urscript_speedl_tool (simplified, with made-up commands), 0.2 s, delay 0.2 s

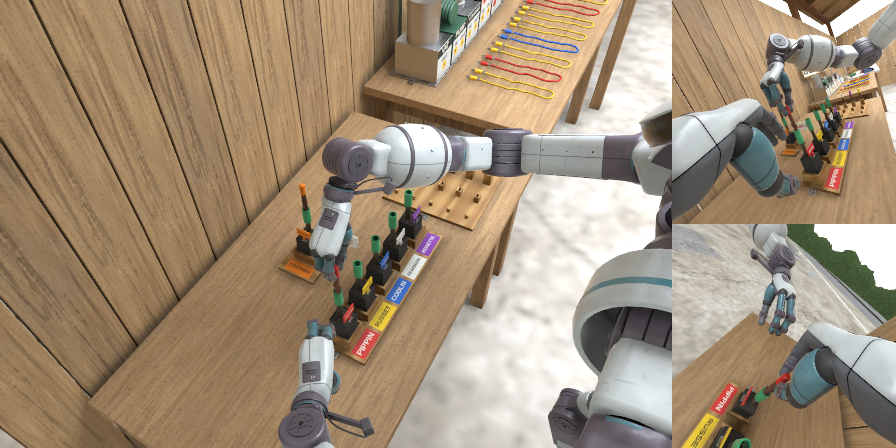R -73 981 751, -1 100 -3, -50 -3 -87, 3, tips 21 41 153, 24 74 155, 9 55 79. L -84 1028 564, 11 83 55, 15 54 -83, 68, tips 21 -14 153, 30 -102 155, 6 -102 155. Base. Camera 1242, -5 74 67, 100 7 0

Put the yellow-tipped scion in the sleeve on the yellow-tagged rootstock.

right: speedl(in_tool([0.000, 0.000, -0.010, 0.00, 0.00, 0.00]), a=5)
right: rq_move(211)
right: set_thumb([0.000, -0.033, 0.000])
right: set_index([-0.005, 0.031, 0.000])
right: set_middle([0.000, -0.005, 0.016])
left: speedl(in_tool([0.000, 0.000, 0.000, 0.00, 0.00, 0.00]), a=5)
left: rq_move(108)
left: set_thumb([0.000, 0.000, 0.000])
left: set_index([0.000, 0.000, 0.000])
left: set_middle([0.000, 0.000, 0.000])
set_base([0.000, 0.000, 0.00])
